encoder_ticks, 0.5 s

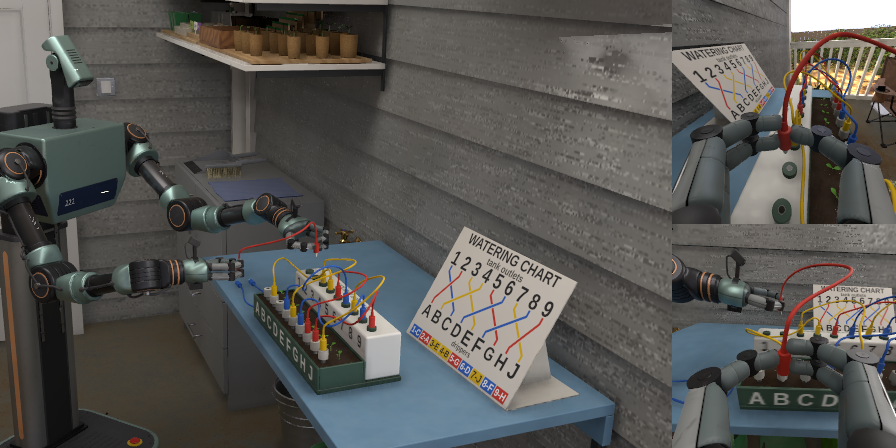R joints 32 8 78 82 -54 19, 725 -113 174, 64 77 0, 76 -64 9, 6, tips 0 -13 128, 12 10 130, -12 11 130. L joints 51 -10 57 30 -36 49, 851 39 200, 88 -45 -19, -47 -88 -9, 6, tips 0 13 129, 12 -9 130, -12 -10 130. Torso joints 659. Base. Camera 1794 -1699 842, -44 85 -28, 89 46 2
2415,2134,2932,2980,1429,2268,6,0,-13,128,12,10,130,-12,11,130,2634,1929,2692,2393,1644,2605,6,0,13,129,12,-9,130,-12,-10,130,659,0,0,2048

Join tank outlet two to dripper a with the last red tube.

2402,2130,2891,3014,1437,2203,0,0,0,121,12,1,125,-12,-1,124,2640,1927,2619,2444,1702,2542,0,0,0,121,12,2,124,-12,1,124,659,0,0,2048
